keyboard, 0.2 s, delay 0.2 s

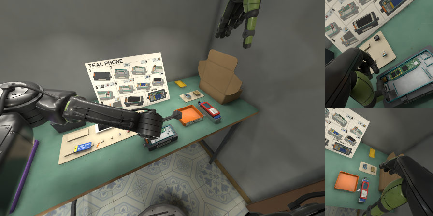R 185 65 352, 0 100 0, -17 0 99, 96, tips 15 -12 123, 21 106 124, 4 106 125, -13 107 122, -28 104 102. L -66 432 303, 0 100 4, 44 3 -90, 7, tips 18 -31 107, 18 -62 108, 7 -44 71, -10 -41 61, -22 -40 55. Base. Head -10 42. Camera 484, 0 67 74, 100 0 0

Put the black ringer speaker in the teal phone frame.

L> r5 w2 z11 thumb -1 8 0 index -1 -7 0 ring 0 0 1 little 1 0 1
